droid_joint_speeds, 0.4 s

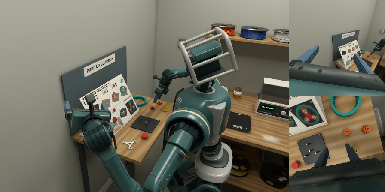R joints 83 83 -80 140 -105 84 64, 356 -302 943, 32 -3 -95, -12 -99 -1, 54. L joints 20 63 47 104 -63 83 -34, 372 421 1271, 72 -69 -7, -68 -69 -24, 110. Torso joints 354. Base. Camera -56 929 1653, 34 -82 -47, -92 -39 3

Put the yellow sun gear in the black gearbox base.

[-0.25, 0.66, -0.16, 0.06, -0.15, -0.36, -0.24, 0.51, 0.00, 0.00, 0.00, 0.00, 0.00, 0.00, 0.00, 0.00, 0.000, 0.000, 0.000, 0.000]
